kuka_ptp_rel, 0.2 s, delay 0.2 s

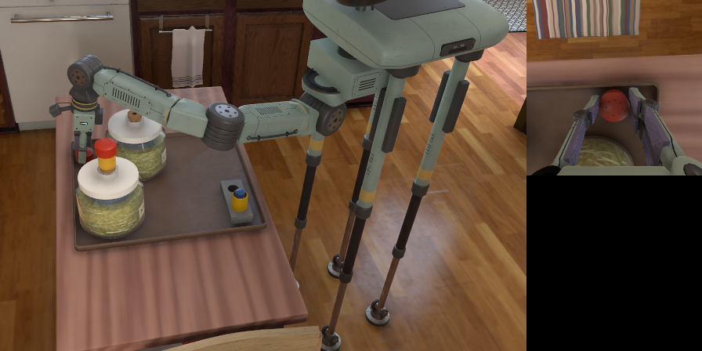R joints -15 102 84 64 -95 -94 148, 859 -204 35, 13 -5 -99, -31 -95 0, 46. Torso joints 589. Base. Camera 1155 1118 1060, -43 -64 -64, -86 50 9

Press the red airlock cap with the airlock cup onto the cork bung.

PTP_REL {A1 0.90, A2 3.54, A3 -1.64, A4 -3.70, A5 -1.65, A6 -3.75, A7 1.29}
GRIP(36.7)
